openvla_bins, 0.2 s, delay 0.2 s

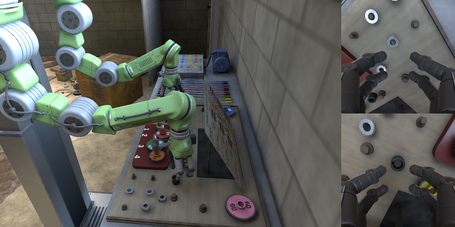R 34 192 801, 4 85 53, -31 -49 81, 37, tips 18 -26 147, 18 26 146, -18 26 146, -18 -26 146. L 8 -60 1155, 4 85 53, 73 -38 57, 36, tips 19 26 146, 18 -26 147, -18 -26 146, -18 26 147. Base. Camera 656, -4 -85 -53

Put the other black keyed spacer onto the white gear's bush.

128 138 134 128 128 128 75 128 128 128 128 128 128 128 128 128 128 128 128 133 140 115 128 139 135 73 128 128 128 128 128 128 128 128 128 128 128 128 128 128 128
